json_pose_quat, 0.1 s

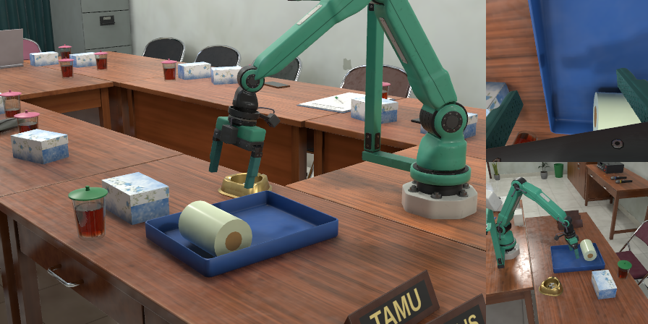R 427 -257 878, 19 -12 -97, -11 98 -14, 103. Camera 1326 874 1325, -61 -74 -28, -77 64 -3
{"arm": {"position": [0.427, -0.257, 0.878], "rotation": [0.094, -0.060, 0.992, -0.065], "gripper": 0.103}}

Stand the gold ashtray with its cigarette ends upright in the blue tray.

{"arm": {"position": [0.387, -0.289, 0.874], "rotation": [0.129, 0.150, 0.978, -0.069]}}
